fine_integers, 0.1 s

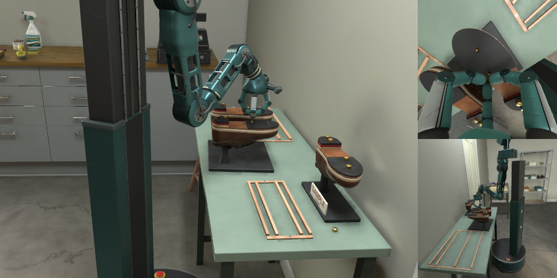R 250 308 195, 0 6 -100, -77 -64 -3, 9, tips 0 -12 137, 11 6 137, -12 7 136. Base. Camera 513 -1015 657, -28 88 -39, 95 32 3
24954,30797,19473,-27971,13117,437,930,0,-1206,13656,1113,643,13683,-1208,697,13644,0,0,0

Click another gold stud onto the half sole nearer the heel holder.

24935,30683,18556,-27957,13116,428,0,0,198,12552,-884,-456,11778,789,-401,11740,-1,0,-1
